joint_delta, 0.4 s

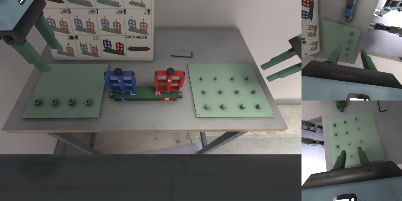R joints 118 73 -94 91 -53 76 -79, 493 -369 95, 0 62 -79, 100 1 0, 36. L joints 131 49 -79 116 -73 105 -19, 430 220 222, 0 1 -100, -100 -3 0, 60. Torso joints 383. Base. Head 0 60. Camera 190 0 442, 50 0 -87, 0 -100 0

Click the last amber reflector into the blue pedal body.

done
